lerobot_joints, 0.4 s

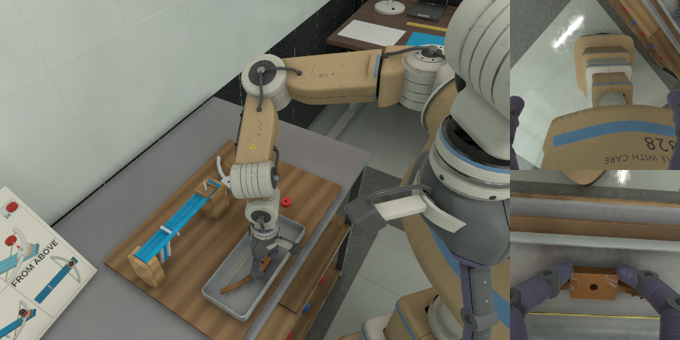R joints 84 34 -115 103 -63 -11 115, 341 -263 38, -1 0 -100, 74 67 -1, 39, tips 0 -28 146, 0 27 146. L joints 169 -2 -121 88 -54 79 -85, 276 67 516, 0 0 -100, 0 -100 0, 126, tips 0 75 146, 0 -74 147. Torso joints 567. Base. Camera 456 199 848, -15 -69 -71, -96 27 -5
{"right_j1.pos": 83.9, "right_j2.pos": 34.4, "right_j3.pos": -115.2, "right_j4.pos": 102.7, "right_j5.pos": -62.9, "right_j6.pos": -11.4, "right_j7.pos": 114.7, "right_grip.pos": 31, "right_thumb_x.pos": 0.0, "right_thumb_y.pos": -28.2, "right_thumb_z.pos": 145.6, "right_index_x.pos": 0.0, "right_index_y.pos": 26.9, "right_index_z.pos": 146.1, "left_j1.pos": 168.5, "left_j2.pos": -2.3, "left_j3.pos": -121.3, "left_j4.pos": 88.4, "left_j5.pos": -54.2, "left_j6.pos": 78.7, "left_j7.pos": -85.3, "left_grip.pos": 100, "left_thumb_x.pos": 0.0, "left_thumb_y.pos": 74.6, "left_thumb_z.pos": 146.0, "left_index_x.pos": 0.0, "left_index_y.pos": -74.0, "left_index_z.pos": 146.6, "t1.pos": 567.2, "forward.pos": 0.0, "left.pos": 0.0, "turn_left.pos": 0.0}

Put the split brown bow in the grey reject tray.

{"right_j1.pos": 83.4, "right_j2.pos": 34.4, "right_j3.pos": -115.4, "right_j4.pos": 102.3, "right_j5.pos": -62.3, "right_j6.pos": -11.9, "right_j7.pos": 114.3, "right_grip.pos": 19, "right_thumb_x.pos": 0.0, "right_thumb_y.pos": -22.3, "right_thumb_z.pos": 144.6, "right_index_x.pos": 0.0, "right_index_y.pos": 18.9, "right_index_z.pos": 144.1, "left_j1.pos": 168.5, "left_j2.pos": -2.3, "left_j3.pos": -121.3, "left_j4.pos": 88.4, "left_j5.pos": -54.2, "left_j6.pos": 78.7, "left_j7.pos": -85.3, "left_grip.pos": 100, "left_thumb_x.pos": 0.0, "left_thumb_y.pos": 74.6, "left_thumb_z.pos": 146.0, "left_index_x.pos": 0.0, "left_index_y.pos": -74.0, "left_index_z.pos": 146.6, "t1.pos": 567.3, "forward.pos": 0.0, "left.pos": 0.0, "turn_left.pos": 0.0}
